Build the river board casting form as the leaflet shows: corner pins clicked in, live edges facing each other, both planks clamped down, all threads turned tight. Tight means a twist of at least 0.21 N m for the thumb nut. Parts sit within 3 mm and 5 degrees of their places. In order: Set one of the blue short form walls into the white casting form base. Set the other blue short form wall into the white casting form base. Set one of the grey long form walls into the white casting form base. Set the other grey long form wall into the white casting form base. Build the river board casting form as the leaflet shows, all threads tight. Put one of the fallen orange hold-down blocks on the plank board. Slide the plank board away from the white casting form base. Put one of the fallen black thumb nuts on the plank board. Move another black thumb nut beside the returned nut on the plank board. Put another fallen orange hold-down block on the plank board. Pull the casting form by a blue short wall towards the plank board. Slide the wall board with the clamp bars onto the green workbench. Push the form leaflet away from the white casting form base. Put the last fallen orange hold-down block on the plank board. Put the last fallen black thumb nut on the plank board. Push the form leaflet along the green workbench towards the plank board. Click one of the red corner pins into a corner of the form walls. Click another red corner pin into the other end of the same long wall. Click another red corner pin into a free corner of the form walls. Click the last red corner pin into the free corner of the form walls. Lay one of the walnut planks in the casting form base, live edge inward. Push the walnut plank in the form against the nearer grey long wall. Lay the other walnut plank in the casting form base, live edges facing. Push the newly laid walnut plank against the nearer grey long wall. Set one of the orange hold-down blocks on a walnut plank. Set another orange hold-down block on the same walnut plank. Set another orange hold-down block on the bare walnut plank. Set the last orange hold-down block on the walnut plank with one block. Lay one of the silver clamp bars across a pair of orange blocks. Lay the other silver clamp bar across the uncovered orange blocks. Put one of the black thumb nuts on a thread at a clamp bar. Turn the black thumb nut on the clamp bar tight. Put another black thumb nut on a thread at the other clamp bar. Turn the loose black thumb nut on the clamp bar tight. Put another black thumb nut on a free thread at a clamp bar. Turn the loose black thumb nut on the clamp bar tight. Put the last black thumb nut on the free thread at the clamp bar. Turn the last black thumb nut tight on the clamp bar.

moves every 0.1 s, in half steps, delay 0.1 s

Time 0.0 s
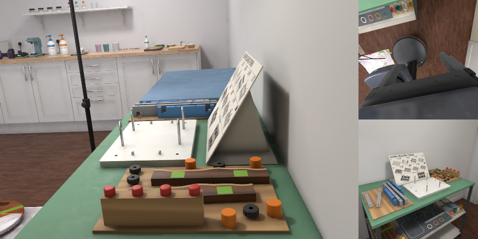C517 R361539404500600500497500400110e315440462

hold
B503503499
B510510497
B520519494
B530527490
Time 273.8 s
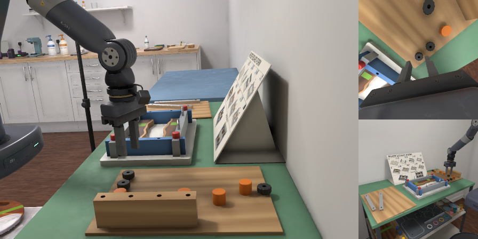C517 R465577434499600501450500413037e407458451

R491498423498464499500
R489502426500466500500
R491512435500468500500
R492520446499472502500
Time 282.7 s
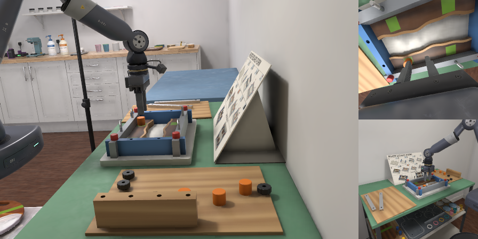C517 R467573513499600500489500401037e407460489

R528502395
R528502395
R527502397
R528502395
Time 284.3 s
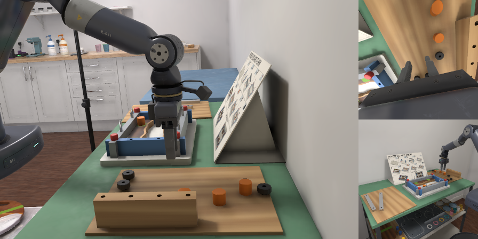C517 R493576422499600500489500401037e423473446

R521520416
R514526438
R509526466
R502518488
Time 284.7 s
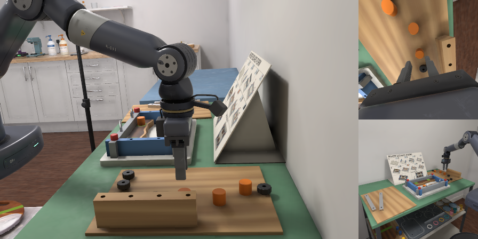C517 R497581406499600500489500401037e427484436

R499508497
hold
R499500502
hold
hold
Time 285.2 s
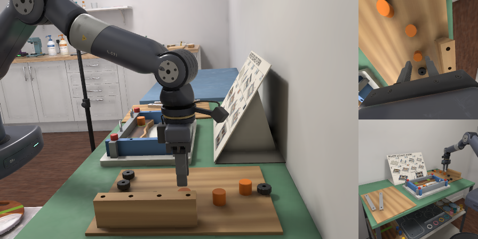C517 R497583405499600500489500401037e428486435

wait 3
R497498501
hold
R499498502
hold
hold
R497510501
R497522501
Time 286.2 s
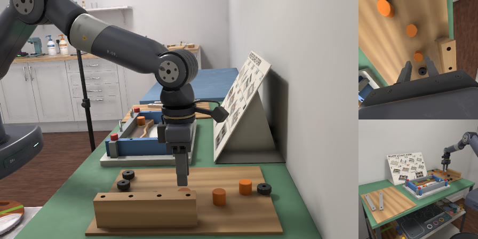C517 R497583405499600500489500401037e428486435

R498534499
R498540499
R497534501
R497522501501500498500
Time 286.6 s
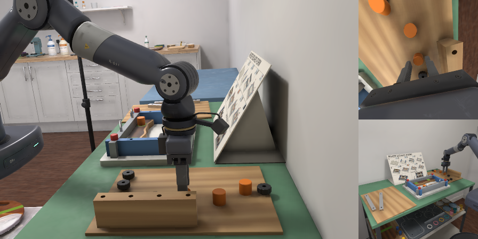C517 R497590405499600500489500401037e430489434

R499512502
R500506500
hold
hold
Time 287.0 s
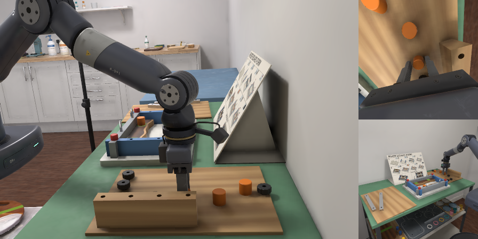C517 R497593405500600501489500401037e430491434

hold
R498498499500500500463
hold
R497498501
hold
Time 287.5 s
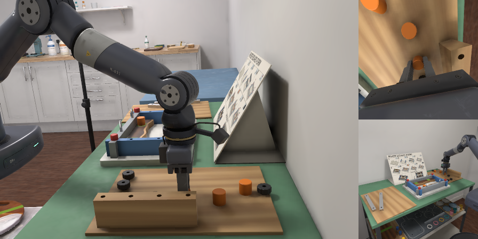C517 R497593405499600501489500401027e430491434

hold
hold
R497492501
R497478501
R492464516
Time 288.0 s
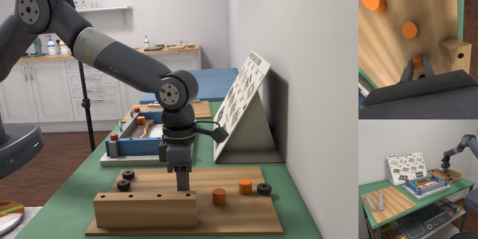C517 R497592406499600500489500401026e430491434

R481456540
R469458565
R459468583
R456476594
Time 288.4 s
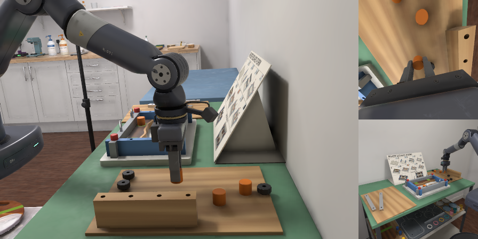C517 R492584416500600500489500401026e426481439

R454478598
R454480598
R454482598
R454482598
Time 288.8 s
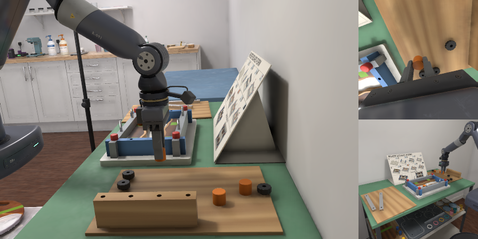C517 R483580437500600500489500401026e419468450

R455480596
R454480598
R455482596
R455482596
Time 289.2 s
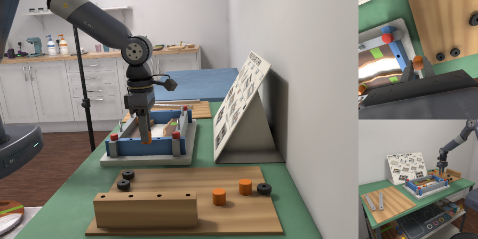C517 R473576458500600500489500401026e412460461

R454480598
R456484594
R456492592
R463506575
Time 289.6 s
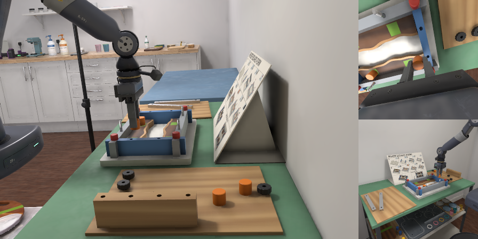C517 R463572480500600500489500401026e404454471

R474522550
R486532527
R495532509503502499500
R499522502
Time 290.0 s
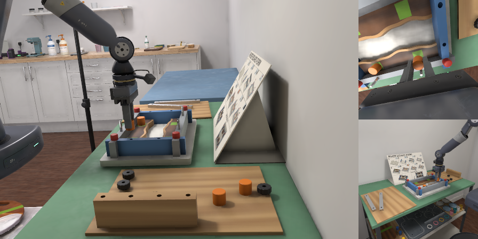C517 R459578489500600500489500401026e404455477

R498510499
hold
R499500497
hold
hold
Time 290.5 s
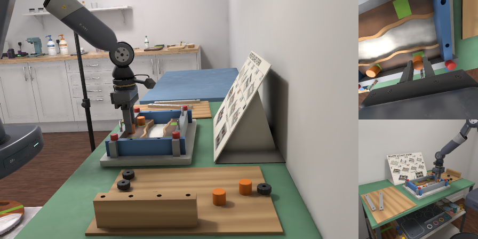C517 R459580490500600501489501401026e406456477

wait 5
R499506497
R499514497
R498518499
R498518499
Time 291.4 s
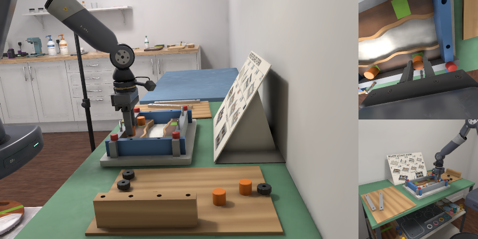C517 R459582489500600501489501401026e407457477

R498512499
R498508499
R498504499
R498502499
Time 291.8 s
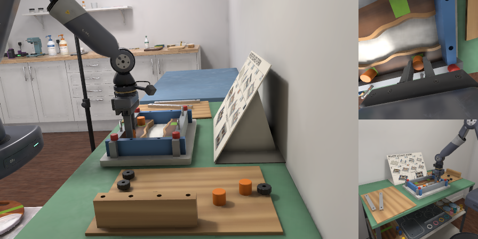C517 R459585489500600501489501401026e409458478

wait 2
R499502497500498500511
hold
R498500499500500500500
R498498499
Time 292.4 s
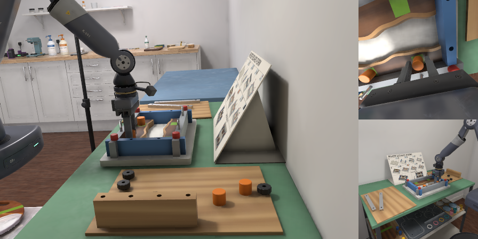C517 R459585489500600501490501401037e409459478

R498490499
R498478499
R502464496
R504450493
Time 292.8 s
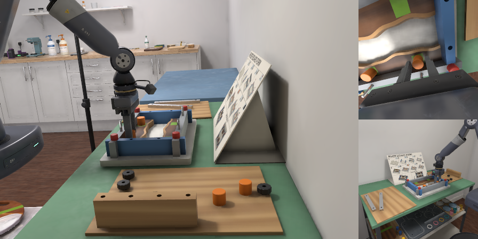C517 R459583489500600501489501401037e408458478

R513452475
R531464449
R548478426499500497500
R553494415
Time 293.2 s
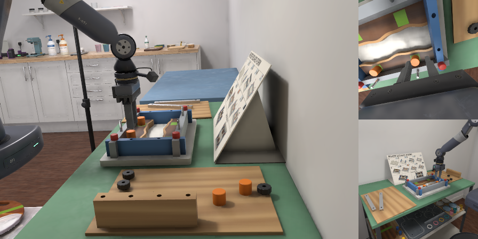C517 R463574484500600501489501401037e404454474

R557500408
R558504406499500497500
R556504410
R559502409499500497500
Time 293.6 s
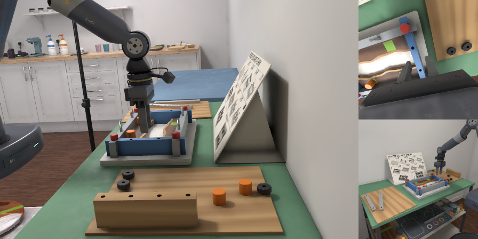C517 R475574465501600501489501401037e410459465

R560502407499500497500
R557502408
R556502410497500496500
R557502408
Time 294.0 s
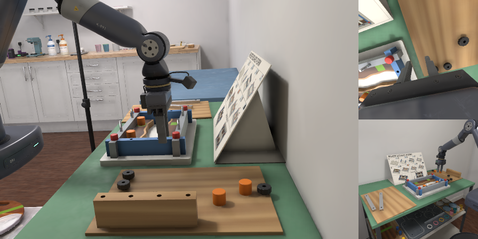C517 R488574445502600501489501401037e418466456

R556502410499500497500
R559504409499500497500
R559504409
R555504411499500497500
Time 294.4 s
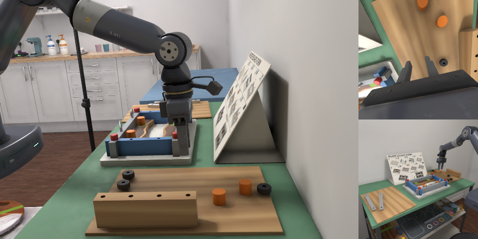C517 R501575424504600500489500401037e426478445

R551508419498500495500
R549518424
R536524444
R518526469
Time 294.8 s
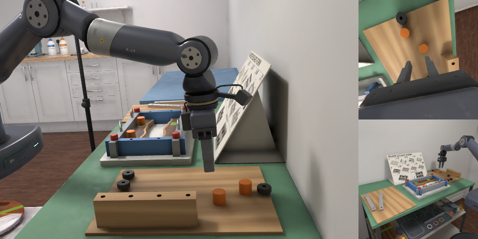C517 R513578406506600500490500401037e433496436

R507518490
R502508496
hold
hold
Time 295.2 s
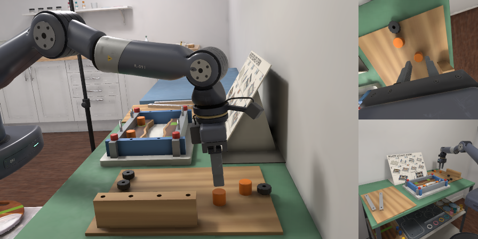C517 R516583402506600499489500401037e436504433

hold
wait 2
R498498504
hold
hold
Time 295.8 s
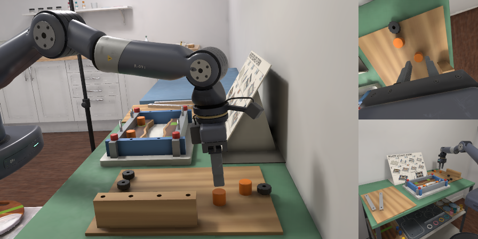C517 R516583402506600499489500401037e436504434

hold
R498510499
R498524499
R498536499
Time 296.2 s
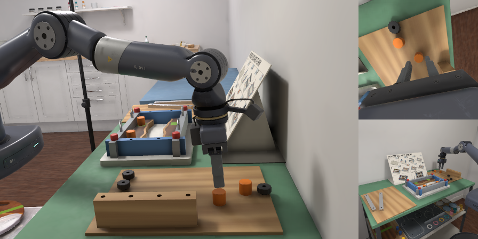C517 R516584402506600499489500401037e436504434

R497538501
R497534501
R498522499
R497514501
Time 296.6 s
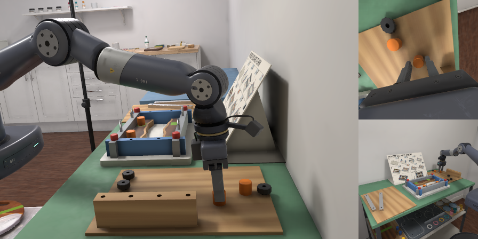C517 R516592402506600499489500401037e437508433

R497506501
hold
hold
R498498499500502500463
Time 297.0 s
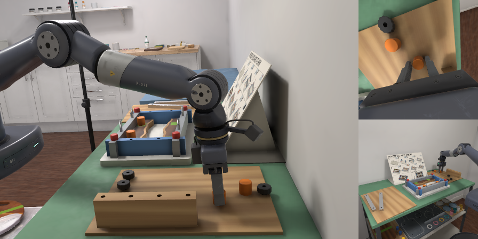C517 R516593402506600499489500401037e437509433

hold
hold
hold
hold
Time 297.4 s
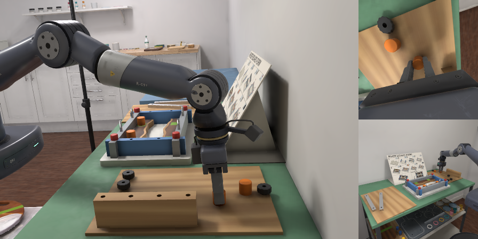C517 R516593402506600499489500401026e437509433

hold
R499492502
R499478502
R496460516
R490446540
R486446565
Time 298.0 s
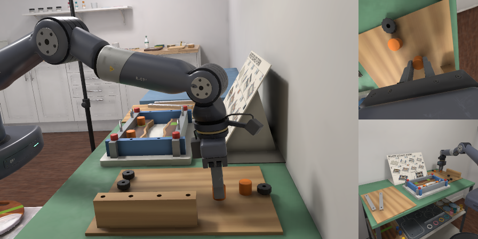C517 R516589403506600499489500401026e436505434

R482456586
R480466600
R477472605
R477476605
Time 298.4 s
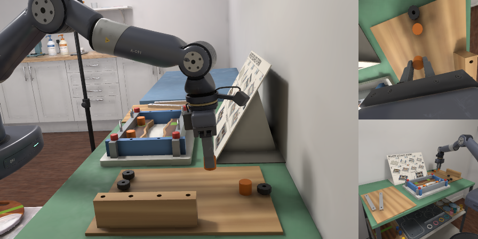C517 R513579421507600499489500401026e433489444

R479478606
R479478606
R479480604
R479480606
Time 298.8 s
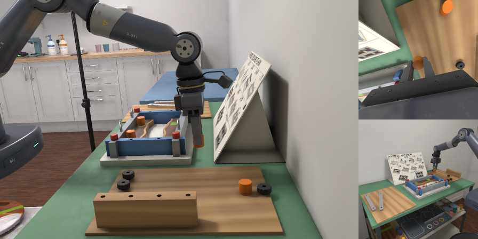C517 R509575441506600499489499401026e429478456

R477478605
R478478603
R479478606
R478480603
